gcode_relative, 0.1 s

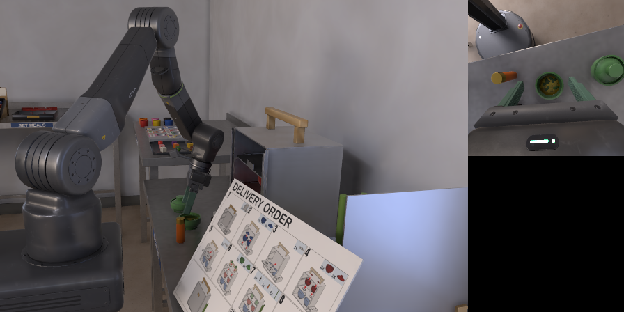R 374 375 838, -31 1 -95, 13 99 -4, 92. Base. Camera 169 -844 1306, 27 93 -24, 96 -27 3

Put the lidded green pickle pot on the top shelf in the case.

G91 G1 X-1.5 Y0.1 Z0.1 A-1.4 B-0.7 C6.3 S92.3
